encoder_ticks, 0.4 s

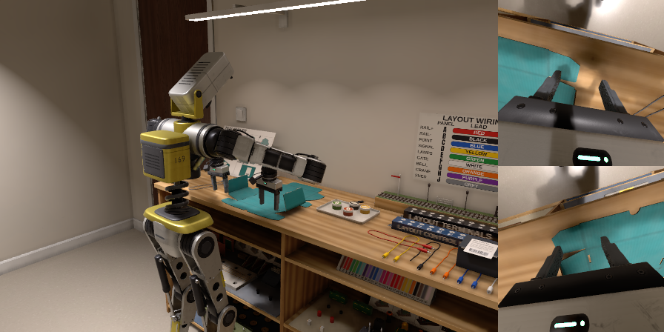R joints 62 53 -84 128 63 -82 76, 333 -163 57, 8 7 -99, 2 100 7, 72. L joints 76 50 -99 127 67 -75 80, 337 148 56, 8 -7 -99, 1 100 -7, 72. Torso joints 470. Base. Camera -851 -1157 647, 70 66 -26, 68 -73 -1
2758,2655,1091,3509,2768,1111,2914,72,2910,2616,924,3493,2806,1191,2954,72,470,0,0,2048

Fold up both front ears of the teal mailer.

2729,2695,1080,3491,2745,1156,2871,76,2894,2577,921,3475,2782,1191,2981,75,470,0,0,2048
